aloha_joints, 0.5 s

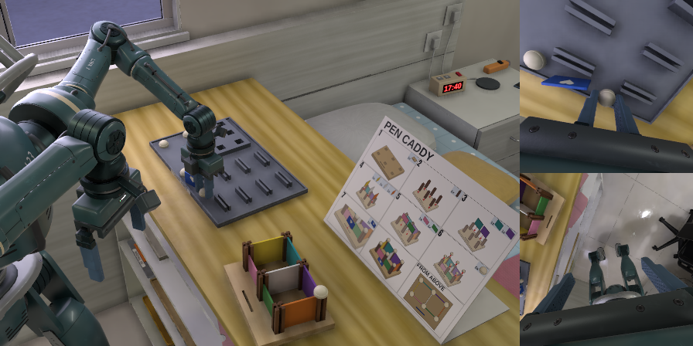R joints 125 21 -89 100 -56 97 -98, 352 -27 332, 0 0 -100, 0 -100 0, 110. L joints 60 111 -85 125 85 -66 82, 238 474 37, 0 1 -100, 92 -39 0, 27. Torso joints 410. Base. Camera 799 -563 980, -29 74 -60, 93 37 1
[1.052, 1.934, -1.483, 2.178, 1.481, -1.144, 1.439, 0.24, 2.176, 0.359, -1.554, 1.751, -0.969, 1.685, -1.708, 1.00, 0.410, 0.000, 0.000, 0.000]

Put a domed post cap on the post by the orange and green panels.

[1.161, 1.745, -1.282, 2.213, 1.550, -1.439, 1.576, 0.00, 2.175, 0.359, -1.555, 1.751, -0.970, 1.684, -1.709, 1.00, 0.410, 0.000, 0.000, 0.000]
